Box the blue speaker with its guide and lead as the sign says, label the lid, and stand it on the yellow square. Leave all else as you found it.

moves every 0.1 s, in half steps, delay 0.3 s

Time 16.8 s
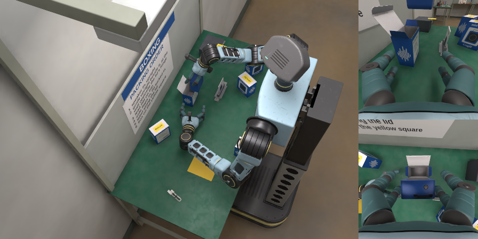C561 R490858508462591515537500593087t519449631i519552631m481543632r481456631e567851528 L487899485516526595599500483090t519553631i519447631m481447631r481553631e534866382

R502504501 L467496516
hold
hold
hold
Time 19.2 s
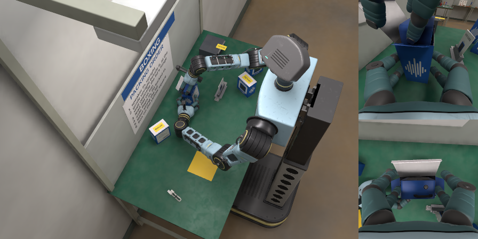C561 R480885512472595511537500593087t519449631i519552631m481543632r481456631e568854525 L483904502519528594598490483052t519533631i519465631m481463631r481533631e524862401

R540504462483500459500 L567492454485502460500i500501500m500501500r500499500
R545506462484500462500e475490483 L568492452486500461500t500496500i500507500m500507500r500494499
R547506462486500466500e483490493 L565492453487500464500t500492499i500512499m500513499r500489498
R547508462487500468500e486488504 L564492455488500467500t500491499i500514498m500515498r500486497
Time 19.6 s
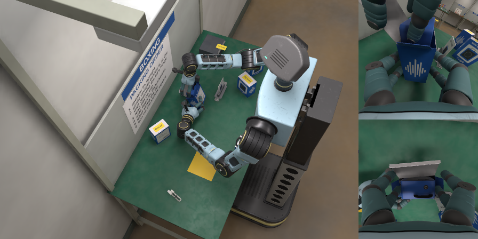C561 R485886507499600500537500593087t519449631i519552631m481543632r481456631e558850520 L492902495527532591591462486054t519534631i519464631m481461631r481529631e528864391

R544506464490500472500e488484514 L558492458490502472500
R538506470491500475500e490482519 L551494463492502477500
R531504476492500480500e491484518 L539494473494502481500
R523504483494500486500e493488512 L531496480496500486500
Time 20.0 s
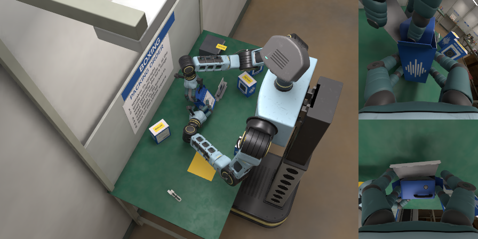C561 R492888501518598493537500593087t519449631i519552631m481543632r481456631e556848520 L503901488533533588582444490048t519531631i519467631m481464631r481528631e534866383

R515502490e496492507 L519496490497500492500
L510498494
hold
hold
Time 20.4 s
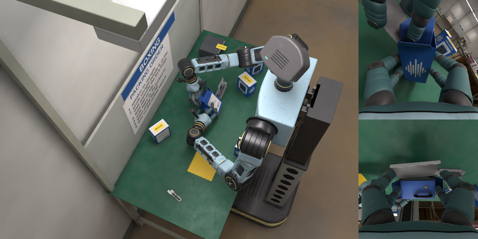C561 R496888497527596490537500593087t519449631i519552631m481543632r481456631e555847522 L508900484536533587577437492048t519531631i519467631m481464631r481528631e536866379

R502498501
hold
Rm500492500r500508500
Rm500501500r500501500
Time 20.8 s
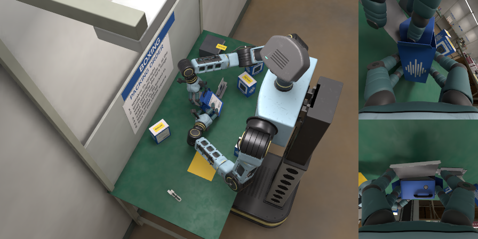C561 R497889497528596489537500593087t519449631i519552631m481543632r481456631e555846523 L509900483537533587576436492048t519531631i519467631m481464631r481528631e537866378

Rt500498500i500502500m500502500r500498500
Rm500503500r500497500
Ri500501500
Rm500504500r500496500
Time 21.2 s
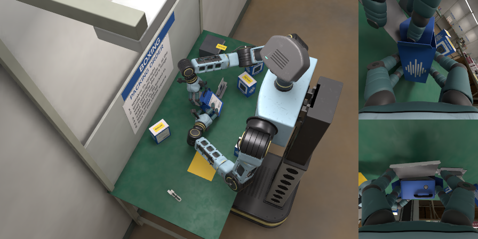C561 R497888497528596489537500593088t519448631i519552631m481545632r481454631e555846523 L509900483537533587576436492048t519531631i519467631m481464631r481528631e537866378

R501490498503500508500m500505500r500496500e503496511 L500500500503500508500
R497474501508500523500r500496500e512490533 L496504503508500523500
R497460501514500534500m500503500r500496500e521484554 L494506503514500534500
R500452500516500542500t500501500i500499500r500498500e528484555 L491508504516500542500
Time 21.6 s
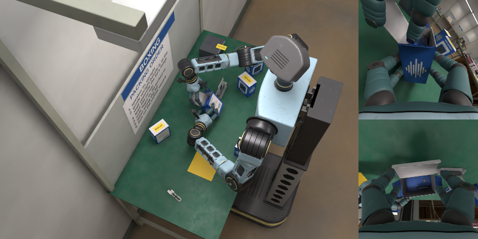C561 R497888497527596489537500593090t519447631i519553631m481547632r481452632e555846523 L509900483537533587576436492048t519531631i519467631m481464631r481528631e537866378

R505450498517500545500 L488508505517500545500
R511452497517500545500m500501499 L486508504518500548500
R517458493517500545500 L486510506518498548500
R523464492515500544500 L484510505518498548500
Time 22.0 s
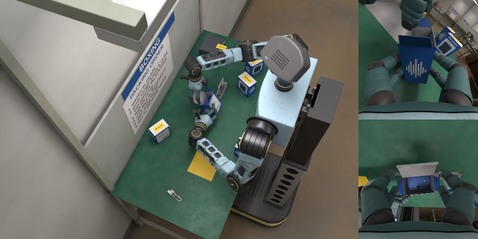C561 R496881497504600498537500593089t519447631i519552631m481551632r481449632e560844532 L507901484530532590588455486048t519531631i519467631m481465631r481529631e539866378

R529476488518500543500m500501500 L486508506516498547500
R532488487518500543500 L486504506516498547500
R529496488514500537500 L488504505514498539500
L495508502
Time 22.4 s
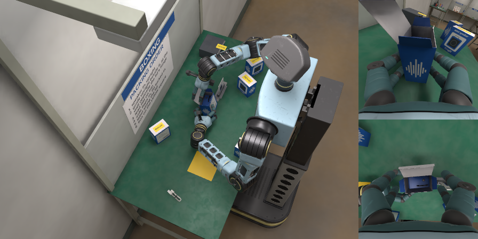C561 R498875497481598507537500593089t519448631i519552631m481551631r481449632e566845535 L505902485523529593596479483048t519531631i519467631m481465631r481529631e541866378

L498508499
L501506498
L500504500
hold
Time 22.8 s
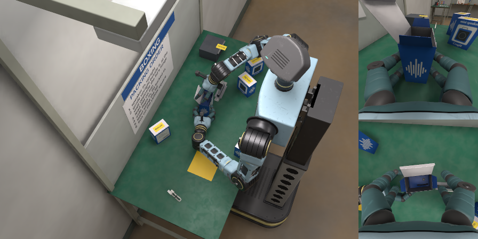C561 R502874495463592515537500593089t519448631i519552631m481552631r481449632e573846539 L503903486517526595598499483048t519531631i519467631m481465631r481529631e543867380

hold
hold
L502498501
hold
hold
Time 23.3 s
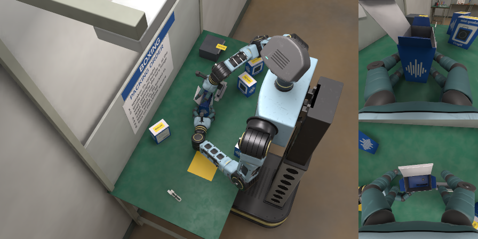C561 R502874495463592515537500593089t519448631i519552631m481552631r481449632e573846539 L503904486517526595598499483048t519531631i519467631m481465631r481529631e543867380

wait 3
L501500498500500500500
hold
hold
L502498501t500497499i500506499m500506499r500493498
Lt500499500i500499500m500499500r500499500
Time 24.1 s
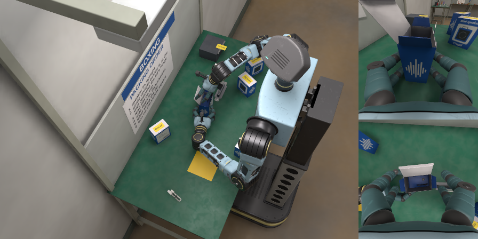C561 R502874495463592515537500593089t519448631i519552631m481552631r481449632e573846539 L503904486517526595598499483048t519531631i519467631m481465631r481529631e543867380

Lt500502500i500498500m500498500r500502500
Lt500504500i500496500m500496500r500504500
Lt500512500i500491500m500490500r500514500
Lt500511500i500490500r500514500
Lt500507500i500495500m500497500r500509500
Lt500502500i500499500
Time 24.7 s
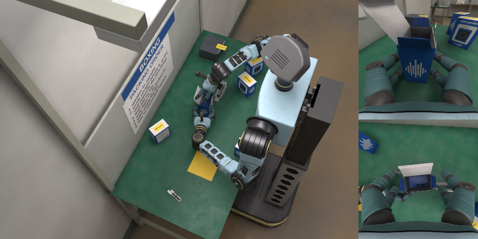C561 R501874495463592515537500593089t519448631i519552631m481552631r481449632e573846539 L503904486517526595598499483053t519533631i519464631m481462631r481531631e543867380

Lm500502500
hold
L500496491
L497488476499500502500
L495478459
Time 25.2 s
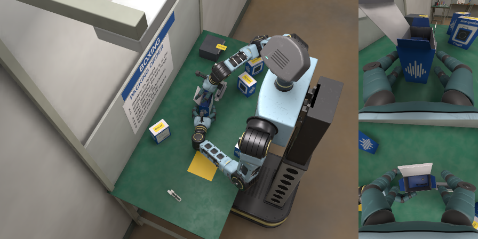C561 R502874495463592515537500593089t519448631i519552631m481552631r481449632e573846539 L503904486517526595598499483071t519543631i519456631m481456631r481543631e543867380

L493470449
L493466444
L494468447
L496474460502500501500
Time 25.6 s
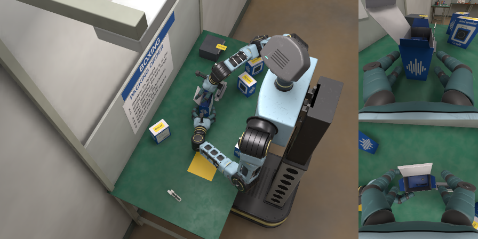C561 R502874495463592515537500593089t519448631i519552631m481552631r481449632e573846539 L502902483517526595599499483071t519543631i519456631m481456631r481543631e543866377

L497484476
hold
hold
hold
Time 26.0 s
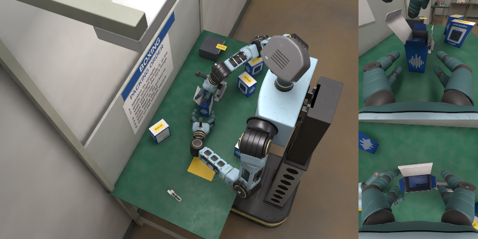C561 R502874495463592515537500593089t519448631i519552631m481552631r481449632e573846539 L501897474516527595599500483071t519543631i519456631m481456631r481543631e544865369

R510502507501486498500t500507500i500494500m500494500r500504499 L492500473493492496500t500494500i500506500m500506500r500495500
R518506518502472496500t500513500i500488500m500488500r500510499 L481500445485484494500t500488500i500512500m500512500r500489500
R527510530503454495500t500513501i500488500m500488500r500511500 L467500408475476491500t500488500i500512500m500512500r500489500
R533514540504442493500t500513500i500488500m500488500r500512500 L459502384469468490500t500490500i500511500m500512500r500488500
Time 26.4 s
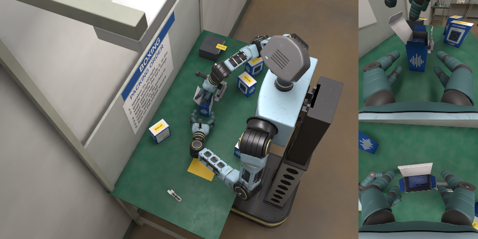C561 R501874495463592515537500593089t519448631i519552631m481552631r481449632e573846539 L500896473516526595599500483071t519543631i519456631m481456631r481543631e545864368

R538516545504432493500t500512500i500488500m500488500r500512500 L452502368465464489500t500497499i500505499m500505499r500495499
R538518547503428490500t500512500i500488500m500488500r500512500 L448502362464462488500t500497500i500504500m500504500r500496500
R540518548503426490500t500512500i500488500m500488500r500512500 L446502361462462487500t500497500i500504499m500504499r500496499
R539518550503426490500t500507500i500488500m500488500r500512500 L446502361462460487500t500494499i500509498m500509498r500491498e515450433
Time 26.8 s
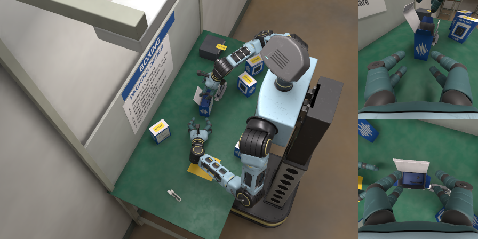C561 R505876499463593508515498599062t519462631i519540631m481540631r481459631e580843545 L495897460506537593600494495046t519530631i519468631m481469631r481532631e547861358

R539518550503426490500t500505500i500495500m500495500r500507500 L446502361462460487500t500499500i500503500m500503500r500497500e515454445
R539518550503426490500t500503500i500495500m500494500r500505500 L446502361462460487500i500499501m500498501r500501501
R537516549505426491500t500503499i500496499m500495499r500504499 L445504360459460488500t500502501
R537516549505426491500t500508497i500487496m500486496r500513496 L445504360459460488500
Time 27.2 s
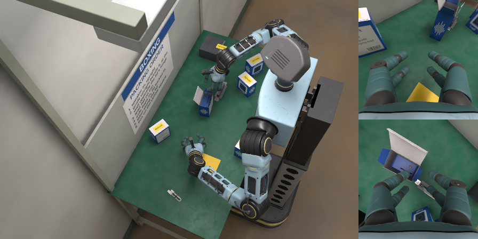C561 R512879508469595493468496595031t519477631i519524631m481524631r481475631e594832555 L484898434489559580597488522033t519525630i519476630m481476630r481524630e550850342

R537516546505426491500t500502500i500496499m500496499r500504499 L443504359459460488500m500499500
R536518544503430490500t500505499i500491498m500492498r500509498 L443504359459460488500i500499500
R532514537502440492500t500496502i500505502m500505502r500495502 L445504360459460488500
R525512529501454494500i500505502r500495502 L448504367462462487500
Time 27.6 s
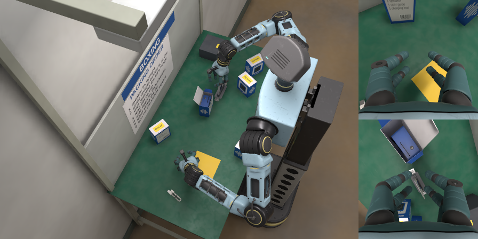C561 R518882515477596485435497576021t519482630i519519630m481518630r481481630e599827558 L476899413479574564589488543037t519527631i519474631m481473631r481526631e551845337

R518506518502470496500t500496501 L455504384467466489500
L465502407472474492500
R504500502 L479502441482482495500
Rm500501500 L490500472
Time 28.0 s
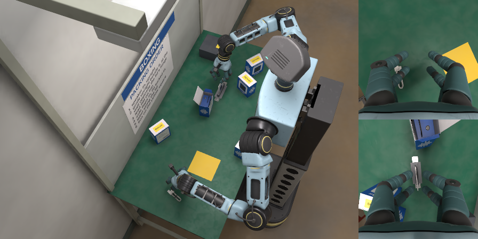C561 R524885522488597480412500548020t519481631i519517630m481517630r481483630e601823559 L466900390473588540577494564038t519527631i519473631m481473631r481527631e548841333

L497500489
hold
hold
hold
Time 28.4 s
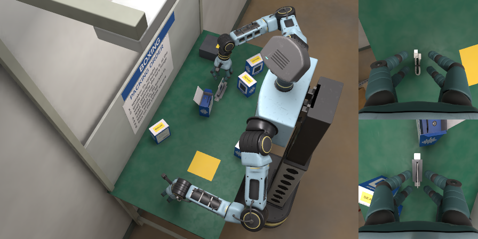C561 R524885523491597480409500542024t519480631i519520631m481519631r481480631e601823559 L461900377473592526568499573038t519527631i519473631m481473631r481527631e546839332

L501518503t500497499i500504499m500504499r500495499
L501536507t500490497i500514496m500514496r500485496
L500548509t500496499i500506499m500506499r500494498
L499550506t500491498i500515496m500515496r500485495
L497548505t500503502i500495502m500495502r500506502
